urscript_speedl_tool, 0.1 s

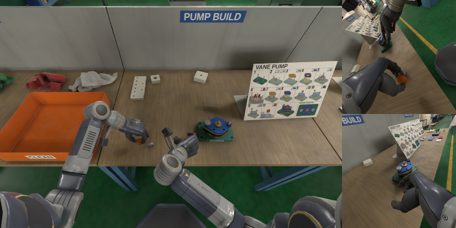R 53 594 323, -20 71 68, 96 0 29, 27, tips 15 18 124, 15 76 125, 6 43 75, -10 40 66, -21 39 60. L -147 633 324, 0 100 0, -100 0 -8, 21, tips 15 -27 124, 24 -63 126, 6 -63 125, -10 -42 56, -22 -42 51. Base. Head 0 53. Camera 706, 0 80 60, 100 0 0

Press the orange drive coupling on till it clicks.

speedl(in_tool([0.005, -0.161, 0.040, 0.00, 0.00, 0.00]), a=5) # right
rq_move(186) # right
set_thumb([0.000, 0.000, 0.000]) # right
set_index([0.000, 0.000, 0.000]) # right
set_middle([0.000, 0.000, 0.000]) # right
set_ring([0.000, 0.000, 0.000]) # right
set_little([0.000, 0.000, 0.000]) # right
speedl(in_tool([-0.178, 0.125, -0.124, -0.01, 0.01, -0.39]), a=5) # left
rq_move(239) # left
set_thumb([0.000, 0.000, 0.000]) # left
set_index([0.000, 0.000, 0.000]) # left
set_middle([0.000, 0.000, 0.000]) # left
set_ring([0.000, 0.000, 0.000]) # left
set_little([0.000, 0.000, 0.000]) # left
set_base([0.000, 0.000, 0.00])
set_head([0.00, 0.00])
